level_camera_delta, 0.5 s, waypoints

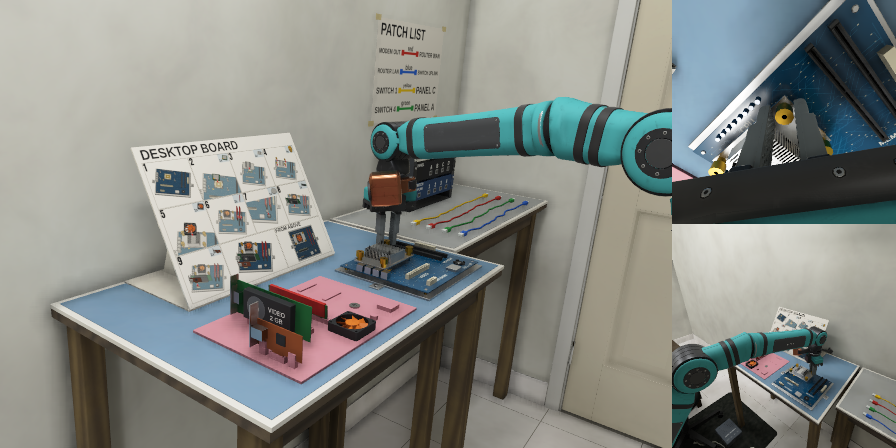R 135 377 1205, 0 100 0, 92 0 39, 21. Base. Camera 1225, 2 28 96, 100 -6 0

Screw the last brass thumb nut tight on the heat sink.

R500500500499490500500 B500500500
